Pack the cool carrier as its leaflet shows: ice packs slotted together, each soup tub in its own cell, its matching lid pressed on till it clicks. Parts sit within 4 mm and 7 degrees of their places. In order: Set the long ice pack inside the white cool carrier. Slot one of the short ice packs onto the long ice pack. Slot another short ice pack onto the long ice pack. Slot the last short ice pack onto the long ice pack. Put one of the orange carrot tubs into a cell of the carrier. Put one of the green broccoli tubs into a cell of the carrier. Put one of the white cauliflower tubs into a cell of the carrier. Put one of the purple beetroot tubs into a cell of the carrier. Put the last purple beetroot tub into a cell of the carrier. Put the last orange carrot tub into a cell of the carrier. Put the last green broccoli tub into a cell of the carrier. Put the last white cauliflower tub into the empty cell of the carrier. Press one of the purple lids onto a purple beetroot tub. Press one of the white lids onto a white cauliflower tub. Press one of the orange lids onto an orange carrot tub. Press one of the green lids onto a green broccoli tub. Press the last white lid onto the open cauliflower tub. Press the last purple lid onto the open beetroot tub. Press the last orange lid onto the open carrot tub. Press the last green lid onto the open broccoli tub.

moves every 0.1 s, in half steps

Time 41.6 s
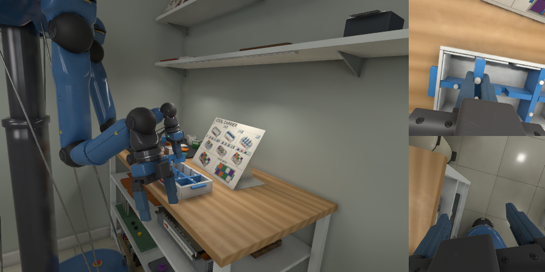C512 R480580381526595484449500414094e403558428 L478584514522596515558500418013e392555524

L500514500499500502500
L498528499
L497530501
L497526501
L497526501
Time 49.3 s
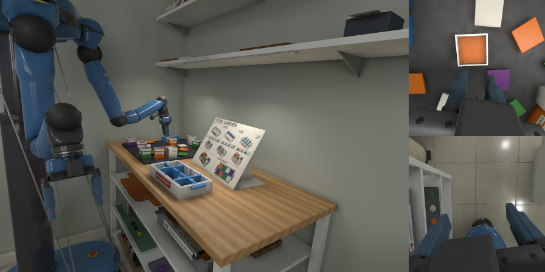C512 R430580376522595478429500430094e367558440 L443585638514599508547500412032e384550576

L486500604499496502500
L489500603
L489502603502498501500
L487504599502496501500
L489510589
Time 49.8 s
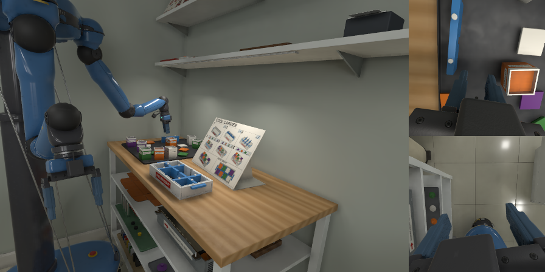C512 R430580376522595478429500430094e367558440 L439586666513599507550500413032e389539595

L492518574502498501500
L494524549
L499526523
L502516508500500500500
L502504501
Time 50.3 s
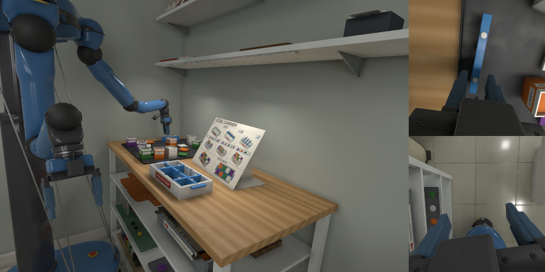C512 R430580376522595478429500430094e367558440 L438591678512599507551500414032e391531604

hold
hold
L500518500
L498538499
L498542499
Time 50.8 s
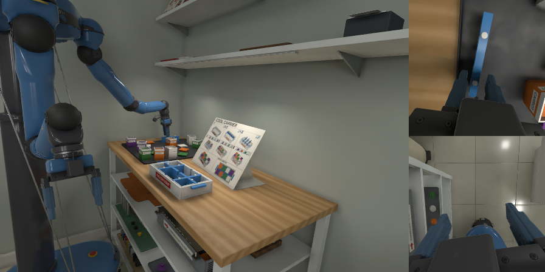C512 R430580376522595478429500430094e367558440 L438596677512599507551500414032e391531604

L499536502
L500520500
L500506500
hold
hold
hold
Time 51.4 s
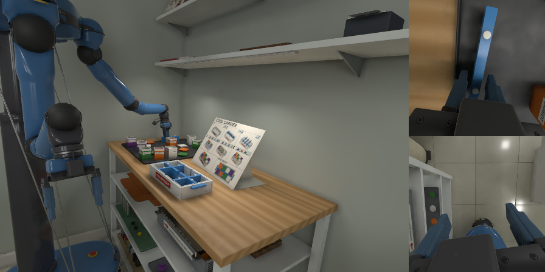C512 R430580376521595478429500430094e367558440 L438601678512599507551500414032e391530605

hold
L500500500500498500468
hold
hold
hold
hold
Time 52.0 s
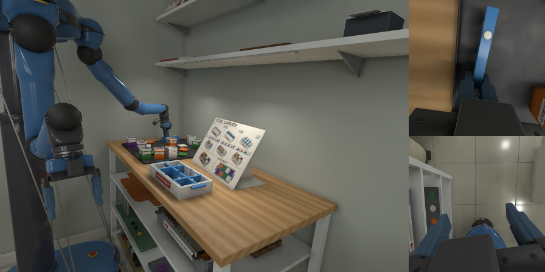C512 R430580376521595478429500430094e367558440 L438601678512599507551500414013e391530605

hold
L500488500
L500472500
L501450496
L503430485
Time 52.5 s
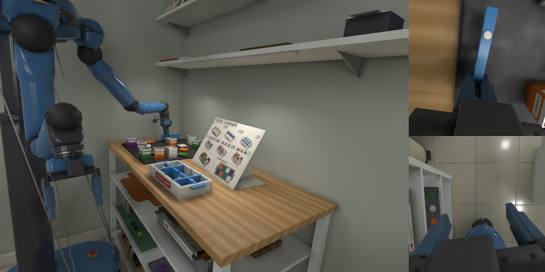C512 R430580376521595478429500430094e367558440 L438595677512599507551500414013e391531604

L507426464
L513434434
L518454411499498502500
L522476399
L522490395
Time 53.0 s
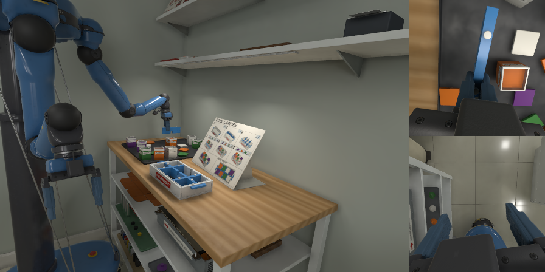C512 R430580376521595478429500430094e367558440 L442580659512599508552501415013e390541591

L522498392
L522500392
L522502392
L522502392498498499500
L523500393
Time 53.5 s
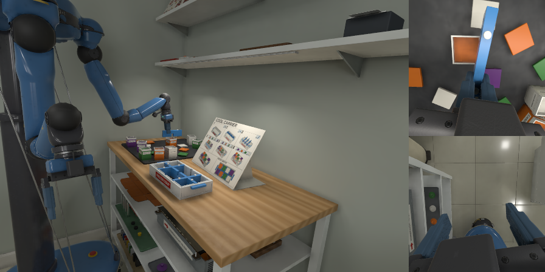C512 R430580376521595478429500430094e367558440 L447580629512599508553501415013e386550573

L523500393501498498500
L523502393502498497500
L523502393501500496500
L523500393501500496500
L523500393501498496500
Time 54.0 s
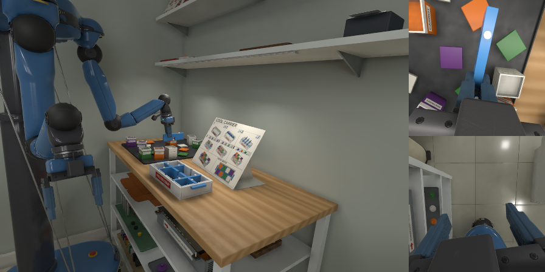C512 R430580376521595478429500430094e367558440 L454580600514598510554501416013e381555560

L523500393
L523500393498500496500
L523500393498500496500
L523500393498500496500
L523502393497498498500
